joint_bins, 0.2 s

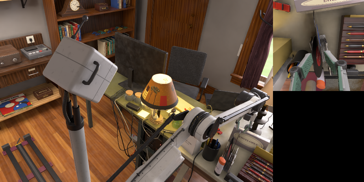R joints -2 60 98 0 91 -17, 922 32 225, -2 0 -100, 32 -95 -1, 30. Torso joints 266. Base. Camera -165 -326 1096, 50 66 -56, 82 -57 5

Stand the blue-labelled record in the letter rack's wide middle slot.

128 135 134 128 128 128 60 128 128 128 128
